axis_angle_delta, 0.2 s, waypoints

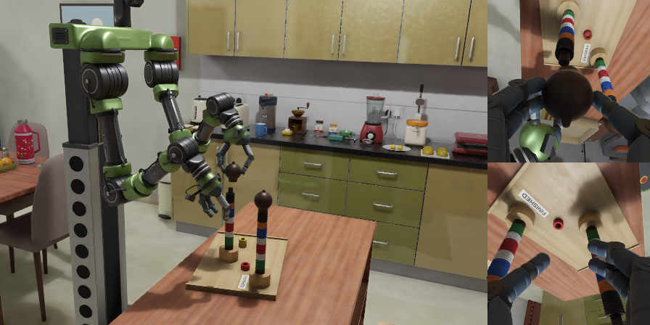R 519 -300 1030, 19 34 -92, -87 50 0, 42, tips 0 -30 145, 12 29 147, -12 29 147. L 528 -173 1143, 4 -39 -92, 100 9 0, 47, tips 0 31 145, 12 -33 146, -12 -32 146. Camera 922 -1560 1547, -24 94 -25, 97 26 3

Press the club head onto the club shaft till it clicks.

right position: 0.0 0.0 0.0; gripper: 4.2; thumb: 0.0 0.0 0.0; index: 0.0 0.0 0.0; middle: 0.0 0.0 0.0
left position: -0.7 -0.1 0.2; rotation: 0.22 0.94 -0.25 0.3; gripper: 3.2; thumb: 0.0 -2.3 -0.7; index: 0.0 1.9 -0.4; middle: 0.0 1.8 -0.4
